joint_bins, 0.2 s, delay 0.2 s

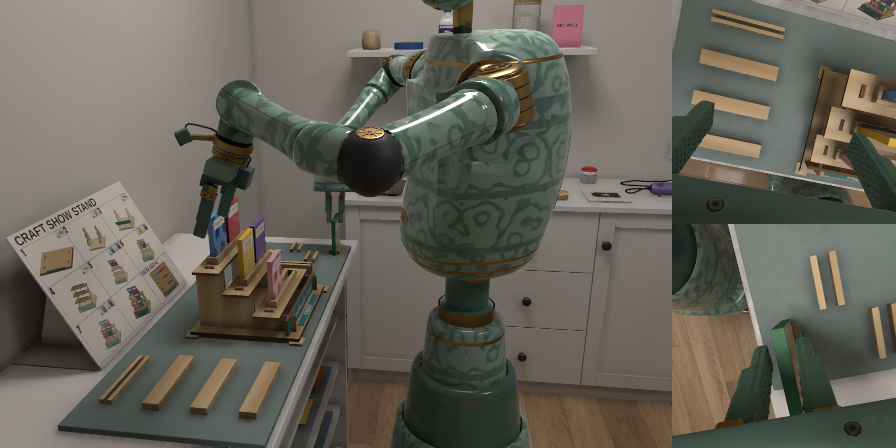R joints 70 92 -109 124 -116 50 -56, 261 -369 112, 7 27 -96, 96 -27 -1, 21. L joints 78 41 -71 101 -145 105 8, 532 186 299, 32 -9 -94, -26 -97 0, 108. Torso joints 440. Base. Camera 418 1273 636, -9 -95 -31, -99 10 -2

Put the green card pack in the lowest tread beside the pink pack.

128 128 128 128 127 127 129 48 128 128 128 128 128 128 128 250 128 128 128 128
